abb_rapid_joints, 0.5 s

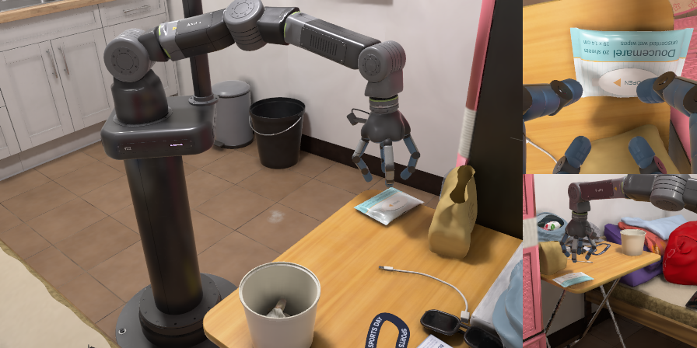R joints -83 74 -62 49 -122 -73 140, 376 592 102, 12 8 -99, 16 98 10, 60, tips 0 -41 146, 40 0 146, 0 35 146, -35 0 146. Camera 1303 297 648, -87 1 -49, 5 100 -6
MoveAbsJ [-83.0,73.7,-62.2,49.0,-121.5,-72.8,140.5], vmax, fine, tool0;
g_MoveTo 59.8;
Set_thumb [0.0,-40.7,146.4];
Set_index [40.1,-0.2,146.2];
Set_middle [-0.2,35.1,146.3];
Set_ring [-34.9,-0.2,146.3];

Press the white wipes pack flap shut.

MoveAbsJ [-91.2,63.4,-63.8,64.9,-125.7,-72.1,135.5], vmax, fine, tool0;
g_MoveTo 56.0;
Set_thumb [0.0,-36.7,146.3];
Set_index [36.3,-0.1,146.6];
Set_middle [-0.2,35.8,146.3];
Set_ring [-35.5,-0.2,146.3];
